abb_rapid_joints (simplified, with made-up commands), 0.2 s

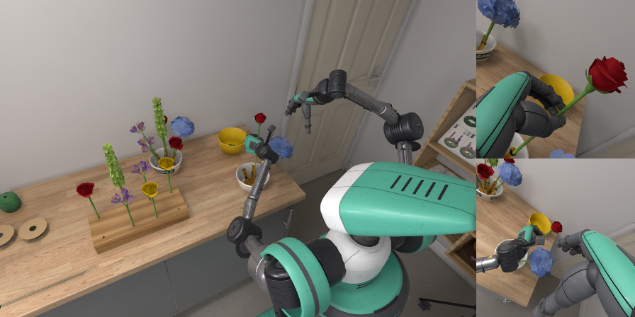R joints 123 37 -74 98 -93 103 -120, 437 -99 487, 0 0 -100, 100 0 0, 96, tips 15 -12 123, 21 106 124, 4 106 125, -13 107 122, -28 104 102. L joints 56 -1 -48 72 -4 -58 117, 678 -108 223, 55 -68 -49, -77 -64 3, 2, tips 15 -37 125, 24 -54 126, 7 -53 125, -10 -42 57, -22 -41 51. Torso joints 360. Base. Camera -185 508 1091, 62 -37 -69, -47 -88 5
T_ROB_R: MoveAbsJ [123.2,37.2,-74.2,97.8,-92.6,103.0,-120.3], v10, fine, tool0;
T_ROB_R: g_MoveTo 96.0;
T_ROB_R: Set_thumb [15.0,-12.0,123.1];
T_ROB_R: Set_index [21.1,105.7,124.2];
T_ROB_R: Set_middle [4.0,106.3,125.3];
T_ROB_R: Set_ring [-12.5,106.7,121.6];
T_ROB_R: Set_little [-28.1,104.4,102.2];
T_ROB_L: MoveAbsJ [55.5,-1.5,-47.9,71.6,-3.9,-58.0,117.1], v10, fine, tool0;
T_ROB_L: g_MoveTo 1.7;
T_ROB_L: Set_thumb [15.0,-37.1,124.9];
T_ROB_L: Set_index [24.2,-54.4,125.6];
T_ROB_L: Set_middle [6.5,-53.2,125.2];
T_ROB_L: Set_ring [-9.7,-42.4,56.5];
T_ROB_L: Set_little [-22.1,-41.4,51.3];
Set_torso [360.5];
Set_base [0.0,0.0,0.0];

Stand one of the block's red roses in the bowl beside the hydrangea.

T_ROB_L: MoveAbsJ [54.4,-1.0,-48.1,71.6,-5.9,-55.5,118.7], v40, fine, tool0;
T_ROB_L: g_MoveTo 0.0;
T_ROB_L: Set_thumb [15.8,-46.4,122.5];
T_ROB_L: Set_index [23.5,-51.1,124.4];
T_ROB_L: Set_middle [5.9,-47.2,122.2];
T_ROB_L: Set_ring [-9.8,-42.5,56.4];
T_ROB_L: Set_little [-21.8,-41.5,51.2];
Set_base [0.0,0.1,0.0];
